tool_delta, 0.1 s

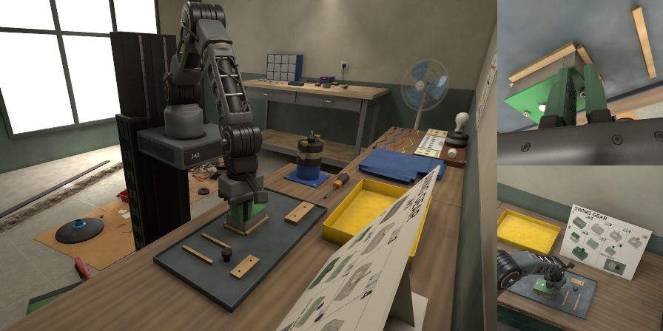R -10 372 610, 1 100 -1, -82 0 -58, 13. Base. Camera 432, 1 37 93, 100 -2 0

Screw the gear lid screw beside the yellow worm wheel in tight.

R500499500500500490487 B500500500
